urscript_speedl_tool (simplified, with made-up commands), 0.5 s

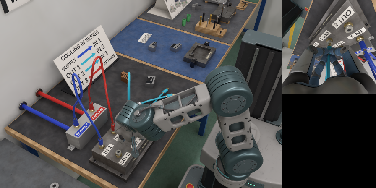R -40 838 703, -5 85 53, -81 -35 48, 10, tips 0 -15 157, 15 0 157, 0 14 157, -15 0 157. Base. Camera 1833, 0 69 73, 100 0 0

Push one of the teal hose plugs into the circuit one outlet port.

speedl(in_tool([0.008, -0.002, 0.010, 0.03, -0.02, -0.03]), a=5)
rq_move(255)
set_thumb([0.000, 0.000, 0.000])
set_index([0.000, 0.000, 0.000])
set_middle([0.000, 0.000, 0.000])
set_ring([0.000, 0.000, 0.000])
set_base([0.000, 0.000, 0.000])
